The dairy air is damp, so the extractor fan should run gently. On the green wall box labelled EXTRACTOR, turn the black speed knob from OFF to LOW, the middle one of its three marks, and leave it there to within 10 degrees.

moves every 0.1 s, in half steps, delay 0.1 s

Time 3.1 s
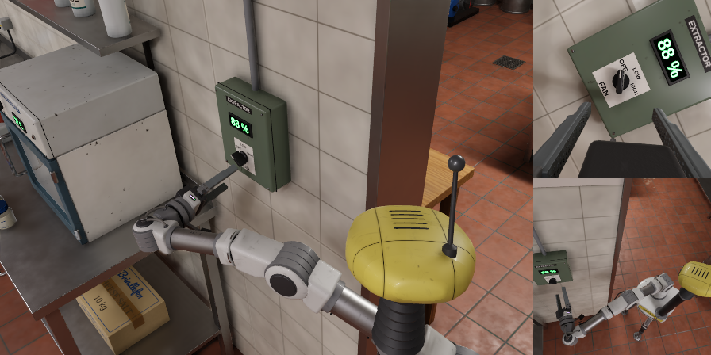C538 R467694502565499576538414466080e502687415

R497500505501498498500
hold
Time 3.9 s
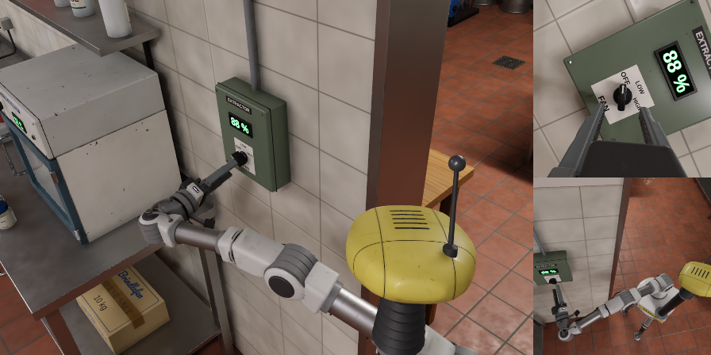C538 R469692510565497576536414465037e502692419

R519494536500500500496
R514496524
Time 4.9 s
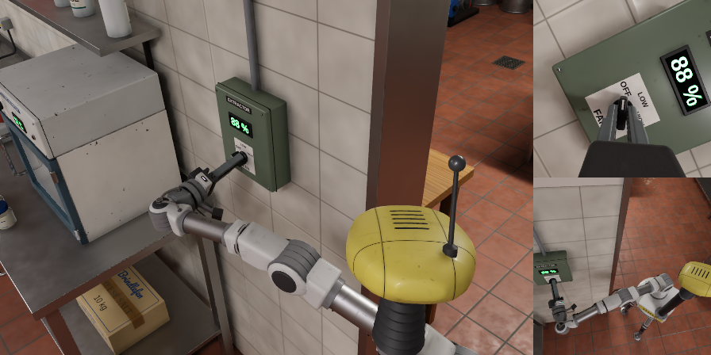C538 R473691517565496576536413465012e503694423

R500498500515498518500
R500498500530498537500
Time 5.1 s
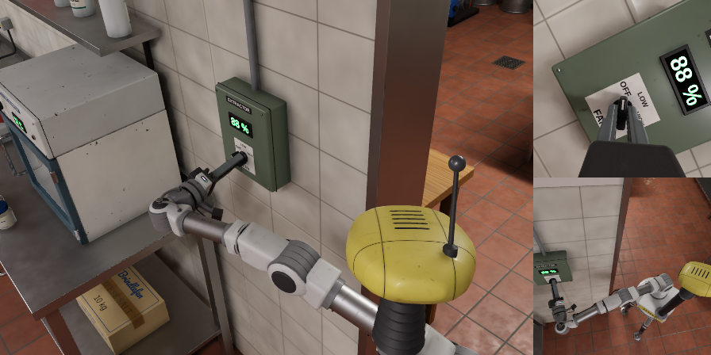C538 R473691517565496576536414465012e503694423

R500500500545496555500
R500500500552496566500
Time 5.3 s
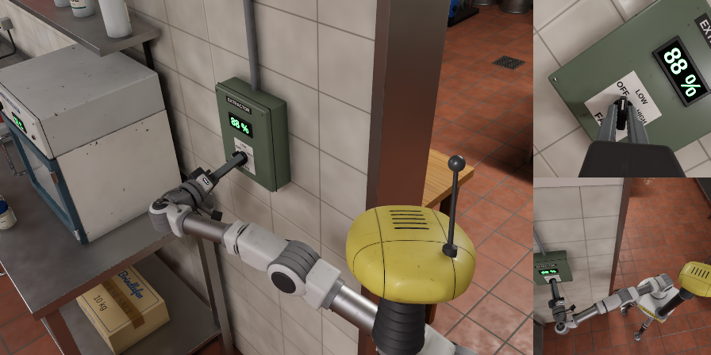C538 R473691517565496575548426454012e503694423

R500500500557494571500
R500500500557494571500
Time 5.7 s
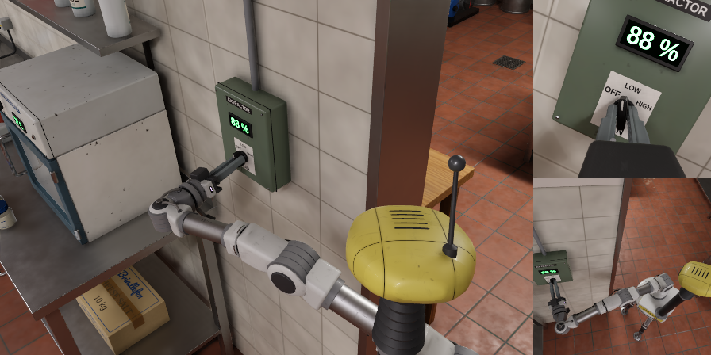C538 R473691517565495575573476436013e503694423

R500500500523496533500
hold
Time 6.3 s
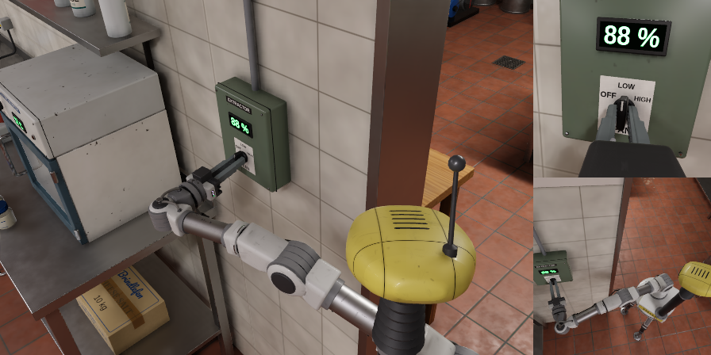C538 R473691517566496575576500434013e503694423

hold
hold
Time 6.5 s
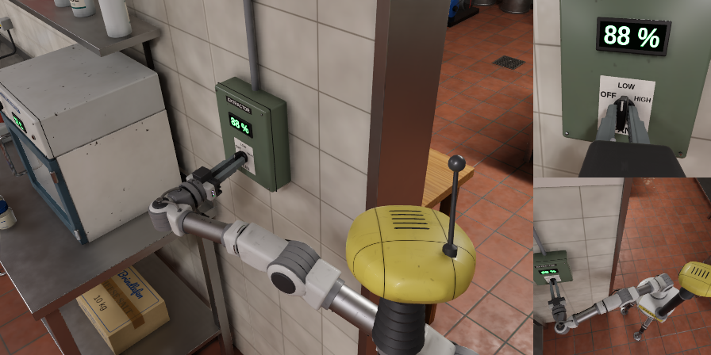C538 R473691517566496575576500434013e503694423

hold
hold
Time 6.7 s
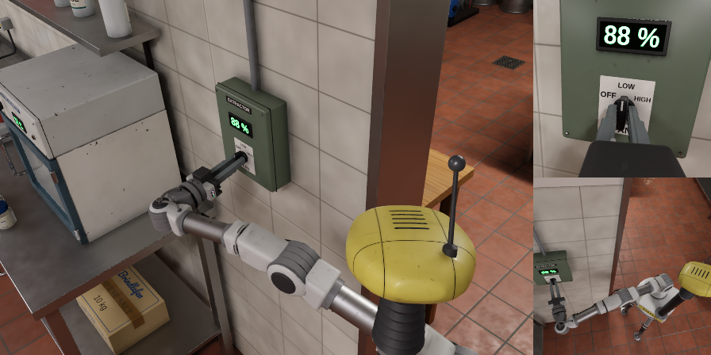C538 R473691517566496575576500434013e503694423

hold
hold
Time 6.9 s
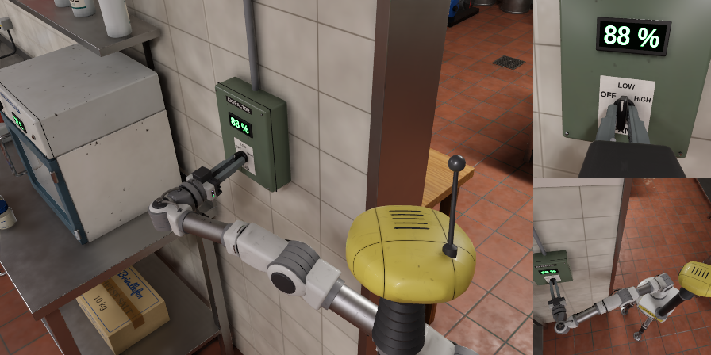C538 R473691517566496575576500434013e503694423

hold
hold
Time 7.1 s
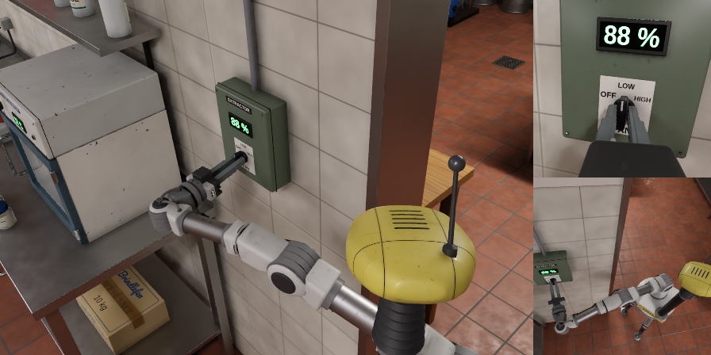C538 R473691517566496575576500434013e503694423

hold
R500500500499498502515
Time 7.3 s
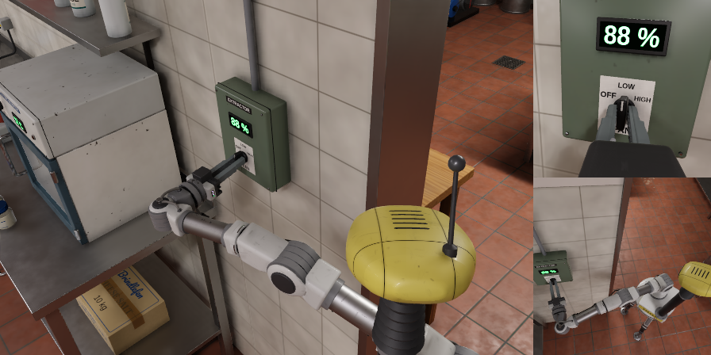C538 R473691517566496575576500434013e503694423

hold
hold
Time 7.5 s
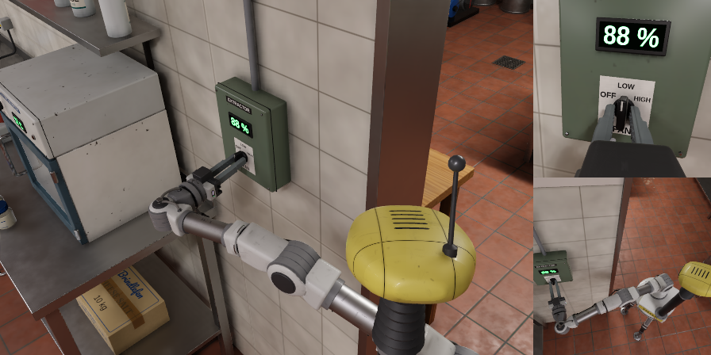C538 R473691517565497576576501435026e503694423

hold
R494500494498500499516
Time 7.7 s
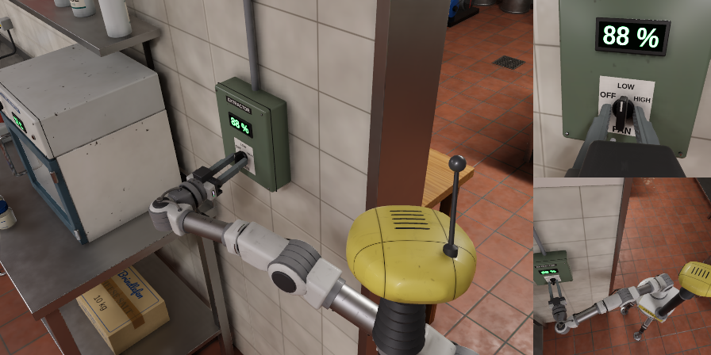C538 R473691517565497576576501435028e503693422

R484500480
R470504460500500500522
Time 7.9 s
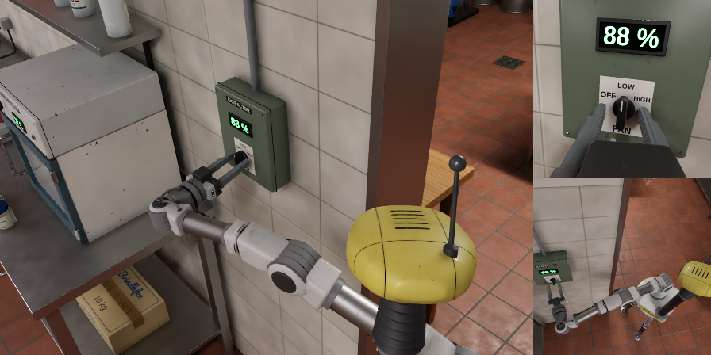C538 R472691516565497576576500435044e503693422

R460504441
R458506433500500500522
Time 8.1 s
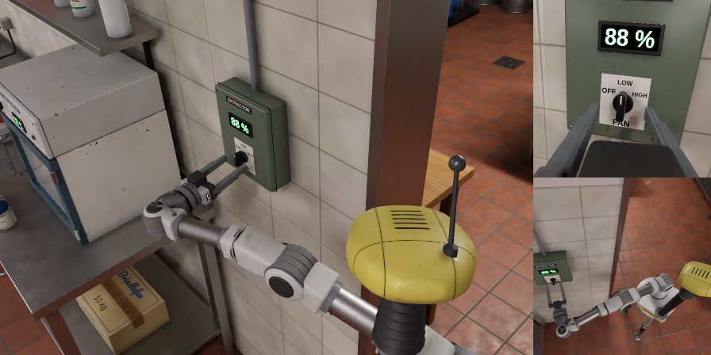C538 R469691512565497576576500435064e502694421

R458506431
R469504448
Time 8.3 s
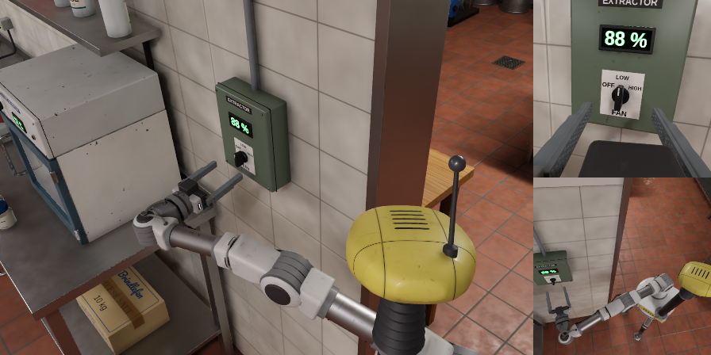C538 R465692505565497576576500435080e499695417

R483502472
hold
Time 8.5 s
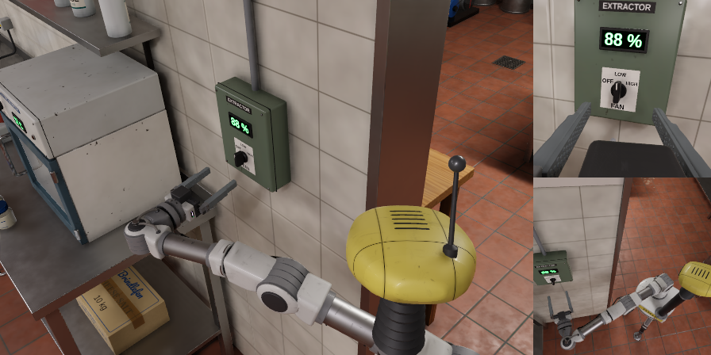C538 R462692500565497576576500435080e497697415

R500500500
hold
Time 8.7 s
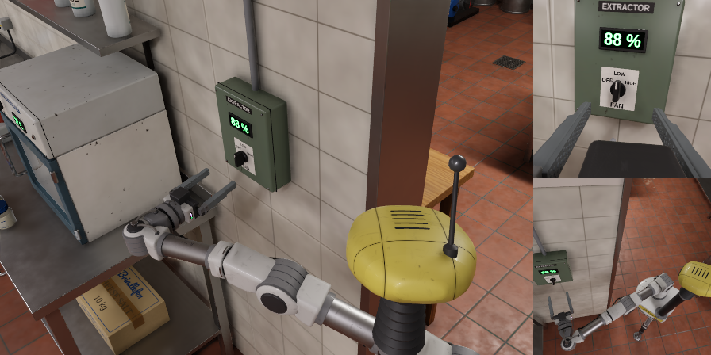C538 R462692499565497576576500435080e497697414

hold
hold
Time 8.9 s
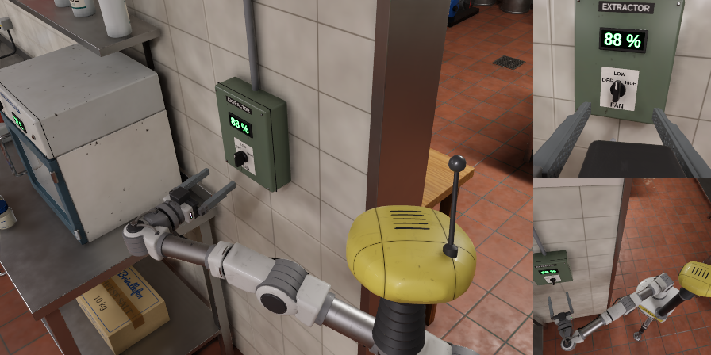C538 R461692499565497576576500435080e497698414

hold
hold
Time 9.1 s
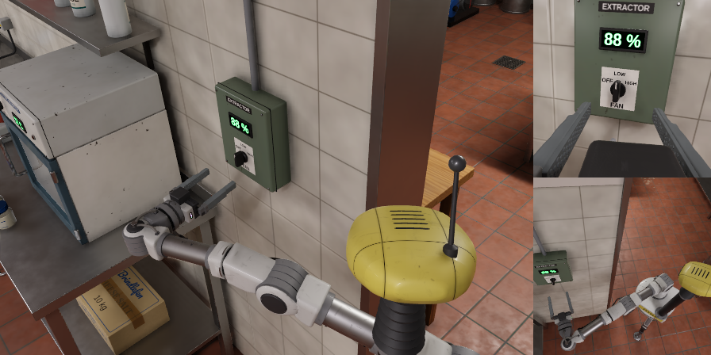C538 R462692499565497576576500435080e497698414

hold
hold
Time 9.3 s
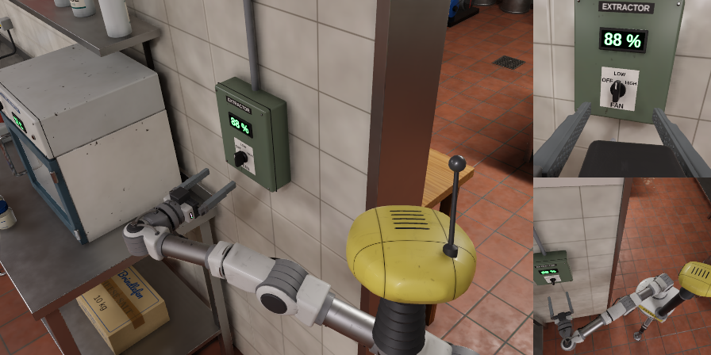C538 R462692499565497576576500435080e497698414

hold
hold
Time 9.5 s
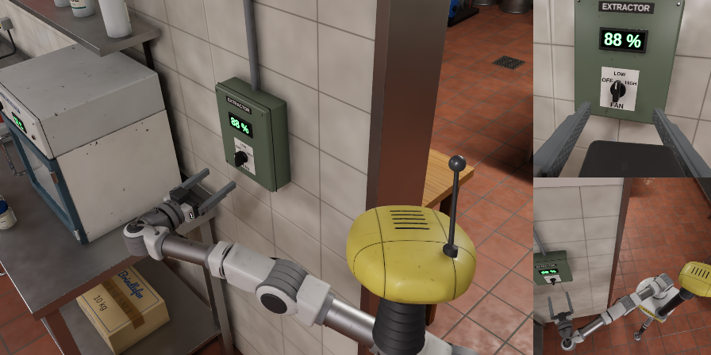C538 R462692499565497576576500435080e497698414

hold
hold
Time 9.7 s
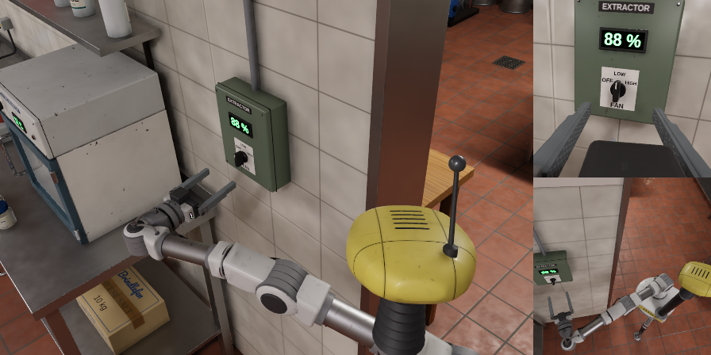C538 R462692499565497576576500435080e497698414

hold
hold
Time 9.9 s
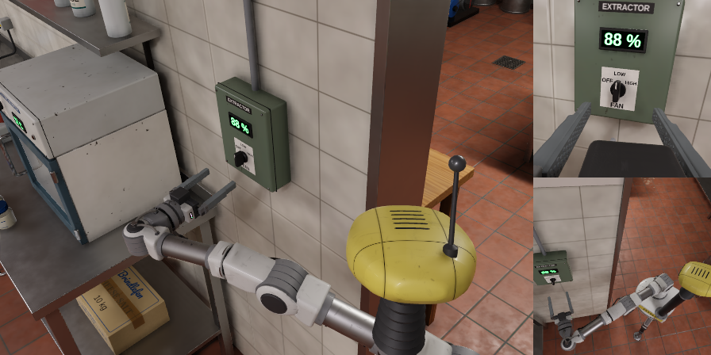C538 R462692499565497576576500435080e497698414

hold
hold
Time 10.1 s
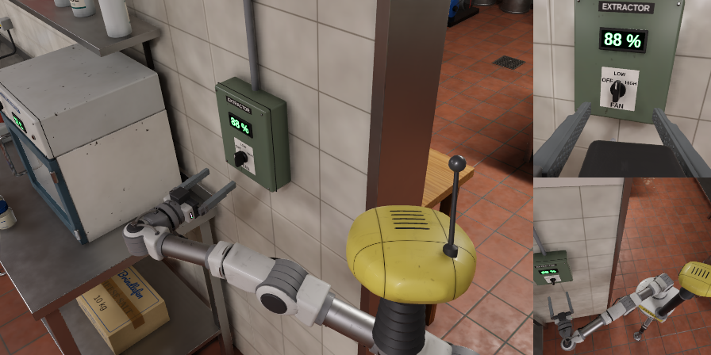C538 R462692499565497576576500435080e497698414

hold
hold
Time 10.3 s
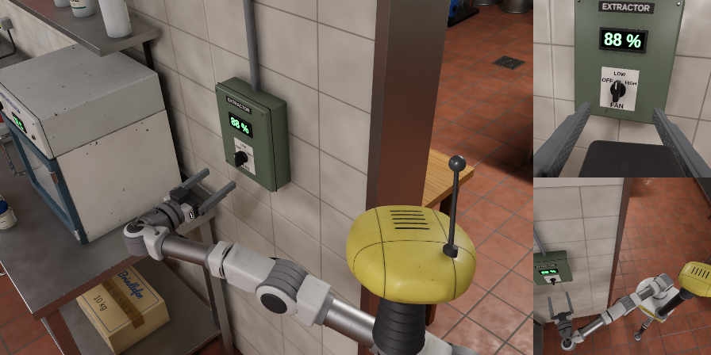C538 R462692499565497576576500435080e497698414

hold
hold
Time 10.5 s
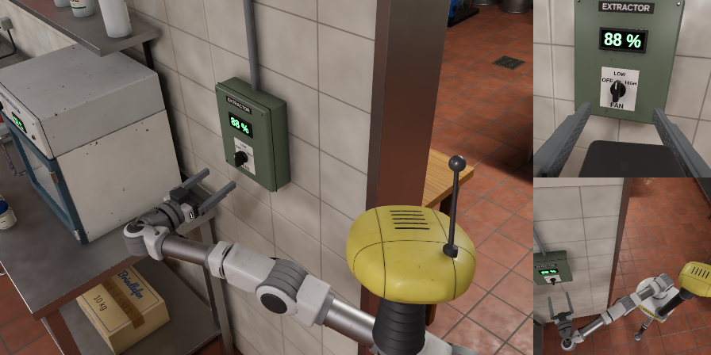C538 R462692499565497576576500435080e497698414

hold
hold
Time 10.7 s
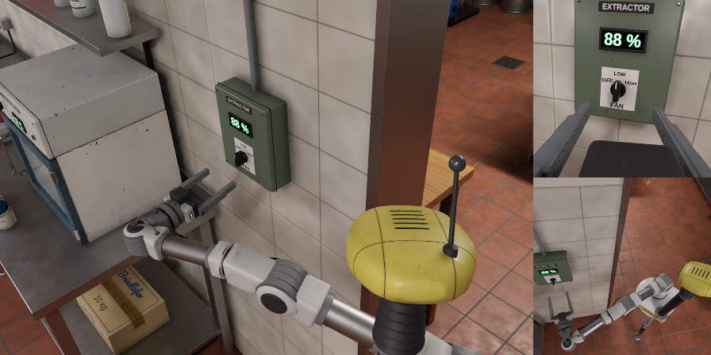C538 R462692499565497576576500435080e497698414

hold
hold
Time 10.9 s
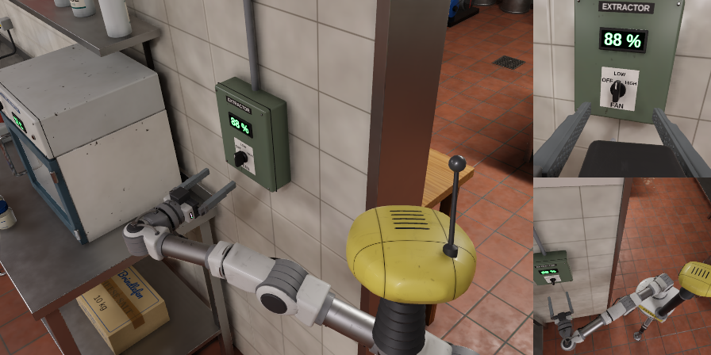C538 R462692499565497576576500435080e497698414

hold
hold
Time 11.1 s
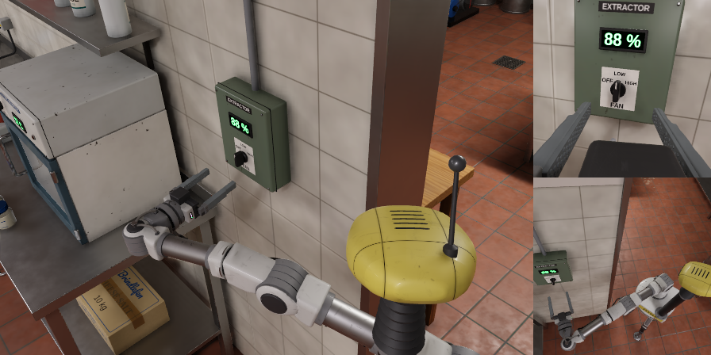C538 R462692499565497576576500435080e497698414

hold
hold
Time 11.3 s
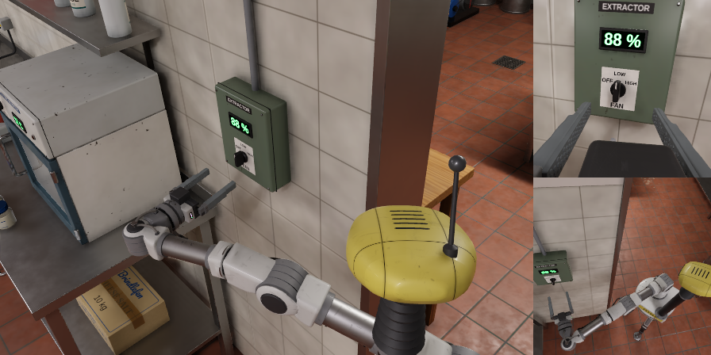C538 R462692499565497576576500435080e497698414

hold
hold
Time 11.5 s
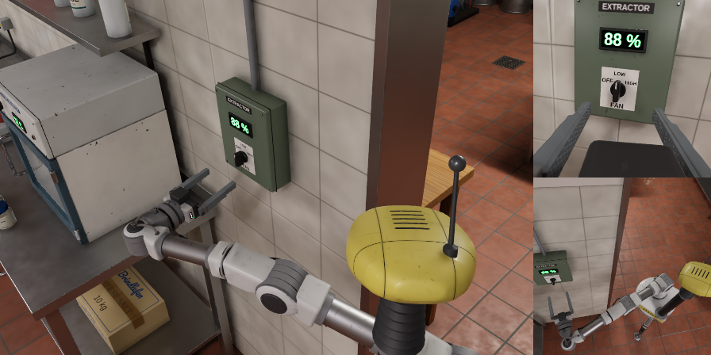C538 R462692499565497576576500435080e497698414

hold
hold
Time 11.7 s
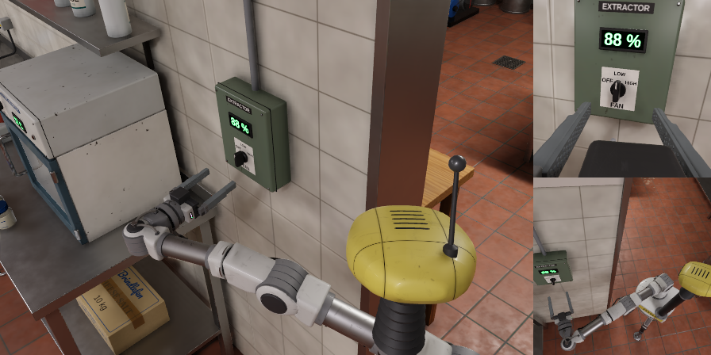C538 R462692499565497576576500435080e497698414

hold
hold
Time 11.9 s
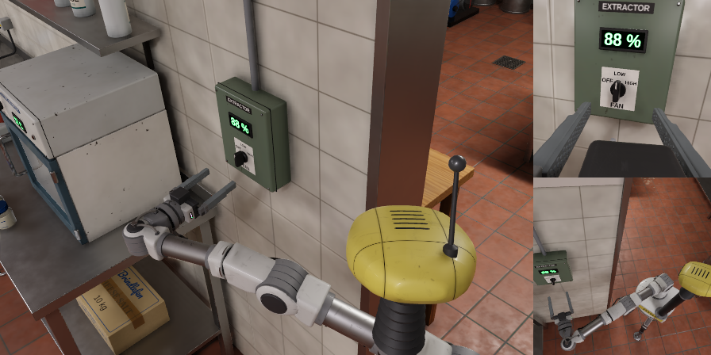C538 R462692499565497576576500435080e497698414

hold
hold
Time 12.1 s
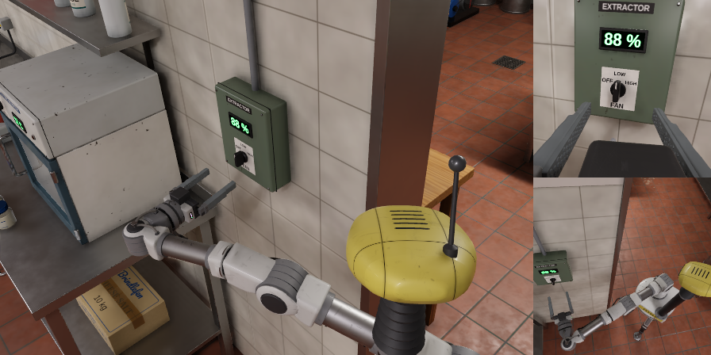C538 R462692499565497576576500435080e497698414

done
